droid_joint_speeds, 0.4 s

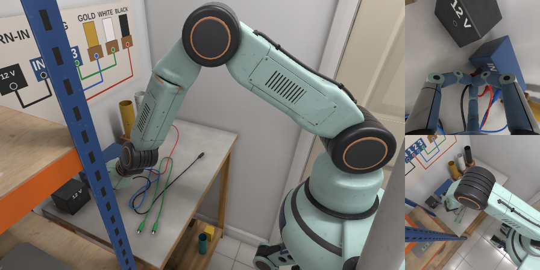R joints -19 44 104 48 -22 29, 609 151 40, 66 -4 -75, 32 -89 33, 1, tips 0 -9 133, 5 3 130, -8 7 133. Torso joints 275. Base. Camera 92 530 627, 35 -74 -57, -91 -42 0

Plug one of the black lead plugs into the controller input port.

[0.02, 0.05, -0.13, 0.13, 0.06, -0.15, 1.00, 0.000, 0.003, -0.005, -0.005, -0.005, -0.005, 0.007, -0.003, -0.005, 0.000, 0.000, 0.000, 0.000]
